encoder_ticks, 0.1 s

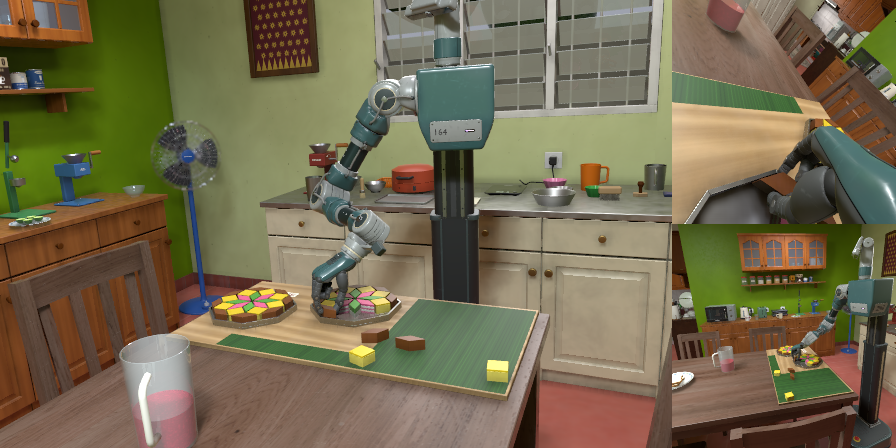R joints -2 35 -30 110 -16 -91 92, 417 -277 794, 7 -11 -99, 54 -83 13, 11, tips 15 28 124, 15 64 125, 7 44 72, -10 40 64, -21 39 57. Torso joints 781. Base. Camera 1658 109 1302, -94 -27 -22, -26 96 -6
2024,2448,1709,3302,1868,1012,3096,11,15,28,124,15,64,125,7,44,72,-10,40,64,-21,39,57,781,0,0,2048

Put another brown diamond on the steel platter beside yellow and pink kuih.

2022,2449,1709,3300,1867,1016,3098,12,15,27,124,15,65,125,7,44,72,-10,40,64,-21,39,57,781,0,0,2048
